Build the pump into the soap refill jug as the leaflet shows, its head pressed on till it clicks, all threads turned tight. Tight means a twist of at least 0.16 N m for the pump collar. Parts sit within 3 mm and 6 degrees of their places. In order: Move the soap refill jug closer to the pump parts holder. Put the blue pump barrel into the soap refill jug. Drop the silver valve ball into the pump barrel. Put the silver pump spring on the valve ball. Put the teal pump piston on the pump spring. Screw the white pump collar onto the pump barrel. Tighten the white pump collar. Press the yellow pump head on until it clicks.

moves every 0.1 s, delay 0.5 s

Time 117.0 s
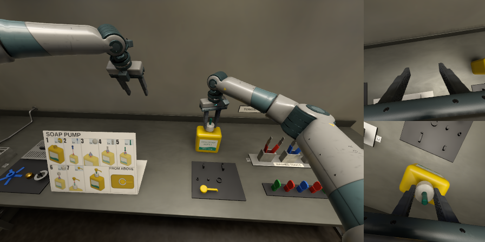C539 R539624394500600500401500489046e595565331 L446576403503591542600500494075e382510317

R501507499500539500500
R501507499500531500500
R501507499500519500500
hold
hold
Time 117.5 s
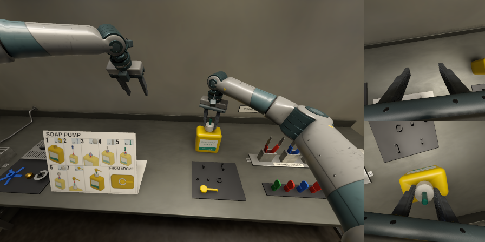C539 R539624394500600500414500550046e595566330 L446576403503591542600500494075e382510317

hold
R501500499500500500514
hold
hold
hold
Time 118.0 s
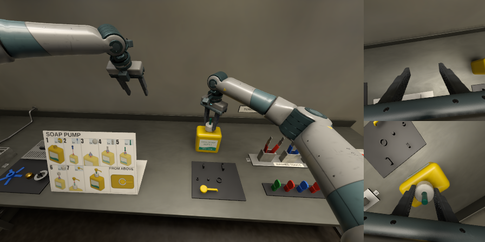C539 R539624394500600500434500575046e595567330 L446576403503591542600500494075e382510317

R500497498
R500494498500501500500
R501489499
R501477499
R501462499
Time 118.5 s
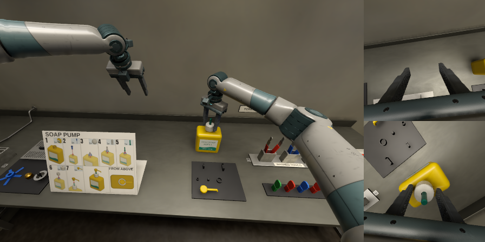C539 R539625393500600500434500575060e595567329 L446577403503591542600500494075e382510316

R499456494500497500500
R498461487500493500500e503472501
R497475478500487500500e509479498
R496488472500482500500e512489496
R495497467500479500500e514493495
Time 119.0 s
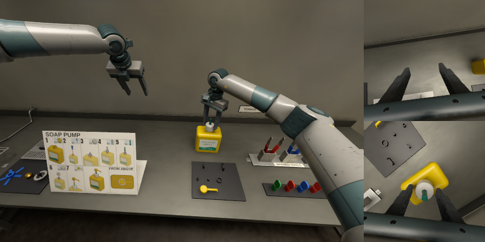C539 R539620393500600500435500576060e595565330 L446576403503591542600500494075e382510316

R494503465500478500500e516491494
R494505465500477500500
R494506466499477500500
R494509466499477500500
R495511467499477500500
